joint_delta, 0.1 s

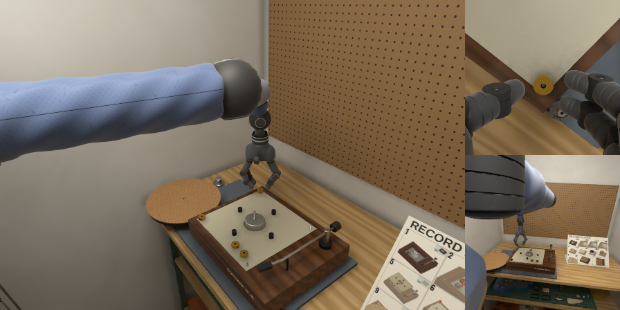R joints 89 28 -110 64 -71 8 15, 951 -279 137, 0 1 -100, -37 93 0, 39, tips 0 -30 176, 15 32 177, -15 30 178. Torso joints 897. Base. Camera 121 -862 796, 67 58 -47, 63 -77 -5

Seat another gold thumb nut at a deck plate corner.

R514532495573500487452498t500501501i500497501m500500500 B500500500
